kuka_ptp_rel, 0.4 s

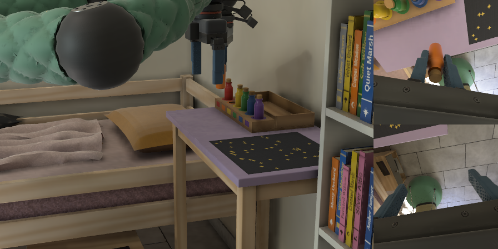R joints 101 63 -87 118 -80 99 -125, 663 -330 1016, 0 0 -100, 0 -100 0, 110. L joints 97 24 -92 87 96 -91 29, 846 -1 958, 0 0 -100, -55 -83 1, 26. Torso joints 547. Base. Camera 194 -1469 1249, 33 90 -27, 94 -35 -1

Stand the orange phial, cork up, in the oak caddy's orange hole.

R: PTP_REL {A1 0.00, A2 0.16, A3 0.03, A4 0.08, A5 0.01, A6 -0.04, A7 -0.08}
L: PTP_REL {A1 -0.22, A2 2.90, A3 -0.34, A4 -6.85, A5 -0.52, A6 -0.55, A7 -9.75}
L: GRIP(16.5)
